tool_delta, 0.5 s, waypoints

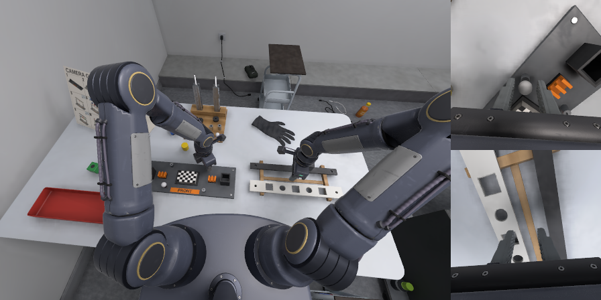R 283 700 318, 0 100 0, 26 0 97, 36. L -84 732 377, 0 100 -1, 50 -1 -86, 34. Base. Head 0 58. Camera 786, 0 85 53, 100 0 0

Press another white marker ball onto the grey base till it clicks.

R495501500500500500500 L511488455500500500500 B500500500 E500499
